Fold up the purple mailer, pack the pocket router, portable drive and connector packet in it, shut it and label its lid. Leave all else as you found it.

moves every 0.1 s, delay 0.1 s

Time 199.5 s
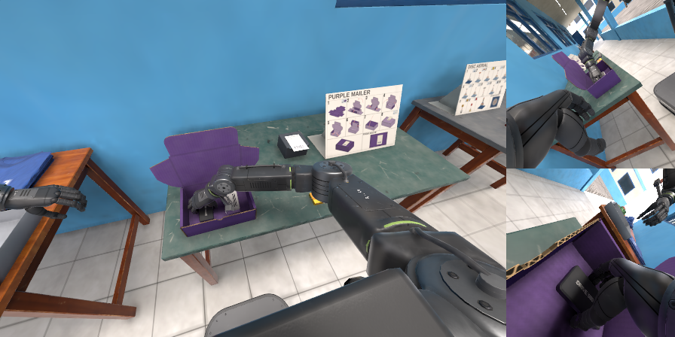C548 R457646328495598520404500473064t513500605i518577606m504577606r489577602l476578591e553589316 L372613307519598508411521460041t512487604i518434605m504434605r490434602l477432592e375555234

hold
Rt500501500
hold
hold
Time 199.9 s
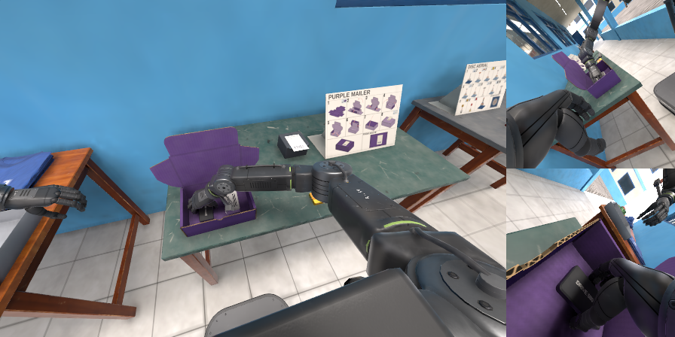C548 R457646328495598520404500473064t513501605i518578606m504577606r489578602l476579590e553589316 L372613307519598508411521460041t512487604i518434605m504434605r490434602l477432592e375555234

R502492500
R503483500
R503469500
R502458500
R501450499
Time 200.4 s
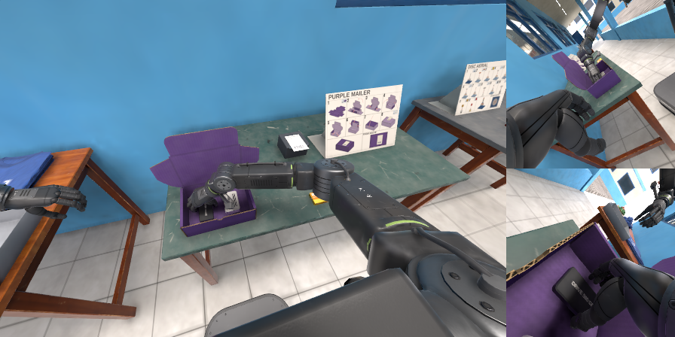C548 R457640328494598520404500473064t513501605i518578606m504577606r489578602l476579590e554585317 L372613307519598508411521460041t512487604i518434605m504434605r490434602l477432592e375555234

R504448499500501500500t500496500i500504500m500504500r500503501l500503499
R518456502500506500500t500494500i500506500m500506500r500506501l500505498
R535468504500513501500r500505500e535483502
R549480506500519501500
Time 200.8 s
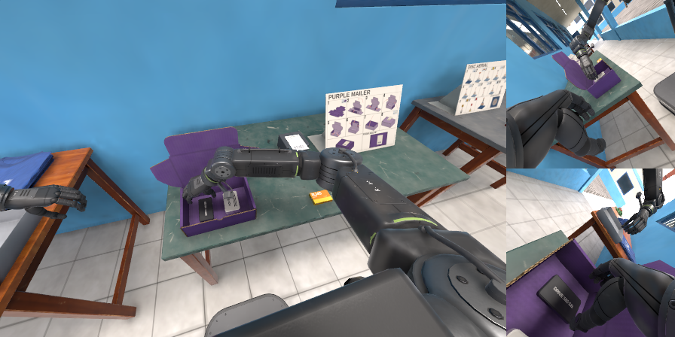C548 R460625329495598521403500476073t513496605i518583606m504582606r489583603l476583589e560579319 L372613307520598508411521460041t512487604i518434605m504434605r490434602l477432592e375555234

R556489506500522502500
R558494507500524502500
R559498506500524502500
R559499506500524501500
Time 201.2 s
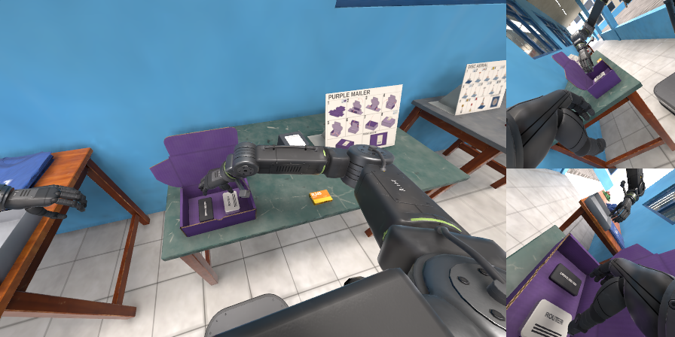C548 R479621332498598522400497503076t513495605i518584606m504583606r489584602l476584588e577577316 L372613307519598508411521460041t512487604i518434605m504434605r490434602l477432592e375555234

R560501506499524501500
R560502506499524501500
R560502506499524501500
R560503506499524500500
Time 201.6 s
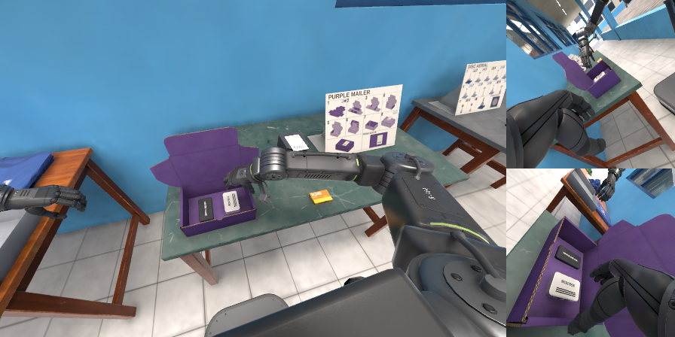C548 R498621334502598521405496530076t513495605i518584606m504583606r489584602l476584588e593577307 L372613307519598508411521460041t512487604i518434605m504434605r490434602l477432592e375555234

R560503506499525500500
R560503506499525499500
R559503506499524500500e535483470
R559504506499524499500
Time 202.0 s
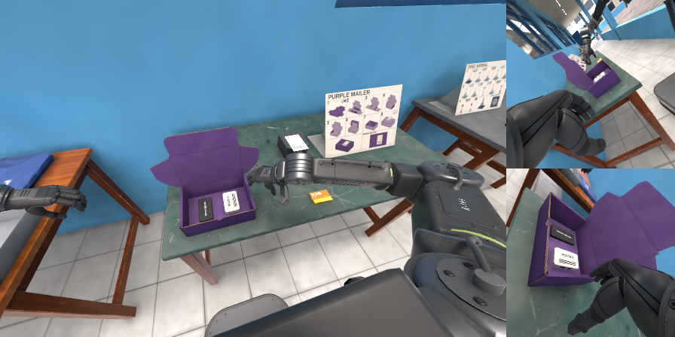C548 R517622336508598519416496554076t513495605i518584606m504583606r489584602l476584588e606573297 L372613307519598508411521460041t512487604i518434605m504434605r490434602l477432592e375555234

R559504506499524499500
R559504506499524499500
R559503506499524499500
R559503507499524499500
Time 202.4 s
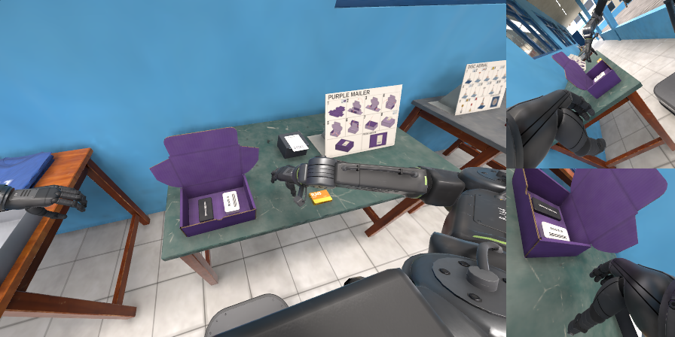C548 R533624338512598515431497572076t513495605i518584606m504583606r489584602l476584588e615567287 L372613307519598508411521460041t512487604i518434605m504434605r490434602l477432592e375555234

R559503507499524498500
R559504507499524498500
R559506508499524498500
R557511508500523498500
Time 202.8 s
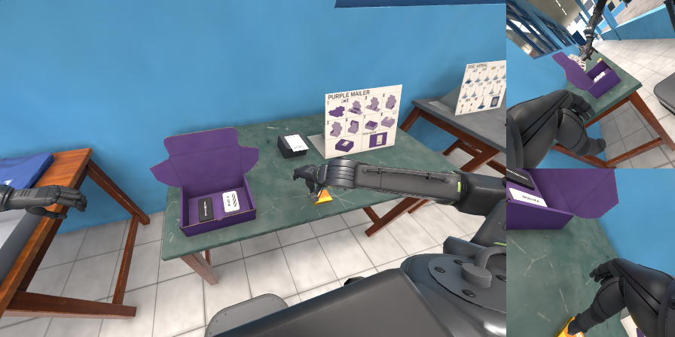C548 R552625340517598510453499588076t513495605i518584606m504583606r489584602l476584588e621561279 L372613307519598508411521460041t512487604i518434605m504434605r490434602l477432592e375555234

R553514507500521498500
R538512504500515498500
R521507502500508499500
hold
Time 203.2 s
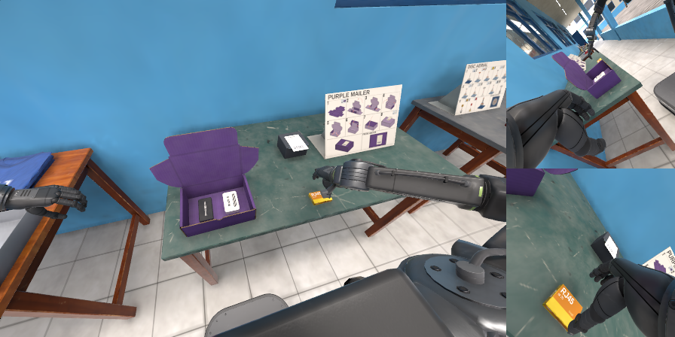C548 R568629342520598505473500596076t513495605i518584606m504583606r489584602l476584588e623559275 L372613307519598508411521460041t512487604i518434605m504434605r490434602l477432592e375555234

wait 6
R500500500
hold
hold
hold
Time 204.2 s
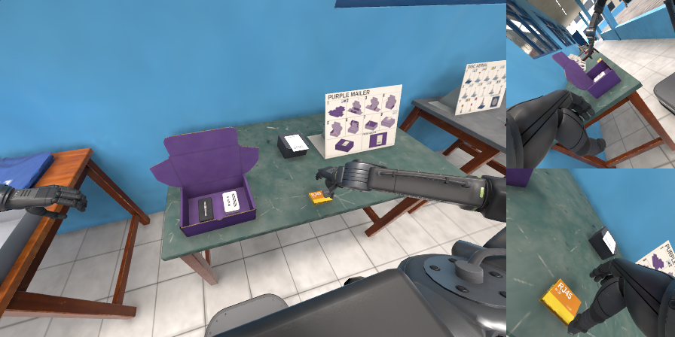C548 R569630343520598505474500597076t513495605i518584606m504583606r489584602l476584588e623559275 L372613307519598508411521460041t512487604i518434605m504434605r490434602l477432592e375555234

R501514498500501500500
R502529497500502500500m500501500r500499500
R503539497500503500500t500505501i500498501m500499500
R502540497t500502500i500498500r500497500l500498501
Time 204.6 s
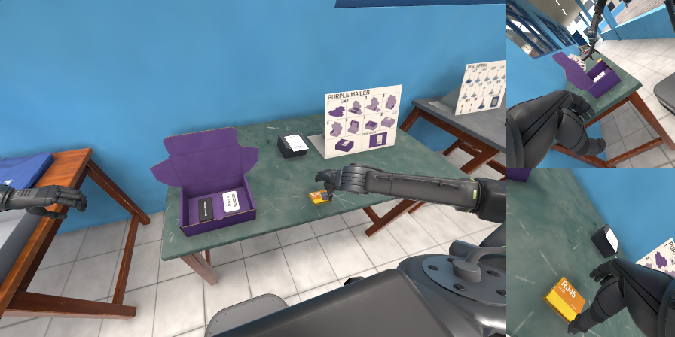C548 R569637342520598505476500597076t513495605i518584606m504584606r489583602l476584588e622561277 L372613307519598508411521460041t512487604i518434605m504434605r490434602l477432592e375555234

R502534498i500499500m499500500r500497500l500497501
R501527497t500508501i500496501m500499500
R500517498t500518502i500493501m500496500
Rt500522501i500492500m500494500
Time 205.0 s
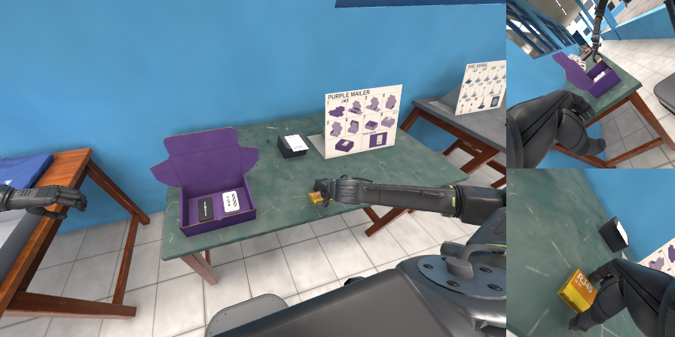C548 R569647342521598505477500597058t513508606i517575608m504581606r489581602l476581589e620566279 L372613307519598508411521460041t512487604i518434605m504434605r490434602l477432592e375555234

Rt500518500i500493500
Rt500506499i500499499m500498500r500497500l500498501
Rt501510499i500497499m500498500
Ri500497499m500499500
Rt501511499i500496499m500497500r500498500l500498501
R501499499t501512498i500496498
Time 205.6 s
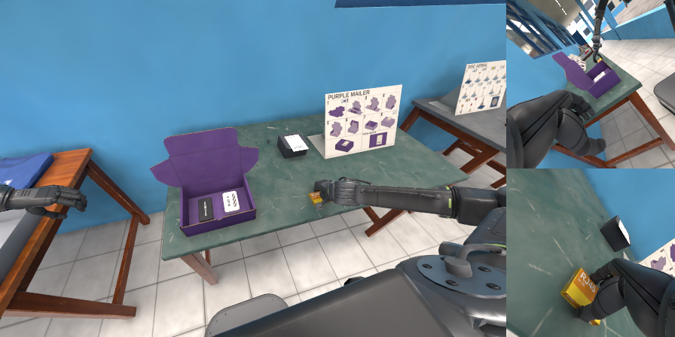C548 R569647342520598505477500597050t512512606i517572608m503576606r489578602l476579590e620566279 L372613307519598508411521460041t512487604i518434605m504434605r490434602l477432592e375555234

R501493499r500498500
R501483499i500494498m500498500r500498500l501498501
R500465500t501517495i500482496m500488498r500494500l501494501
R501452499i500481497r500489500l501489501
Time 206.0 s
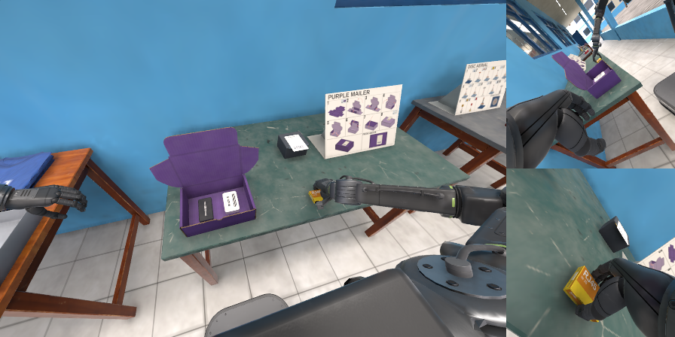C548 R569640342520598505477500597045t513514605i518571606m503572605r490573602l477574592e621564278 L372613307519598508411521460041t512487604i518434605m504434605r490434602l477432592e375555234

R500458499t501518495r500489500l500490500
Rt502522494i500486498m500493499r500493500
R500490499i500488499m500495500r500499500
Rr500499500
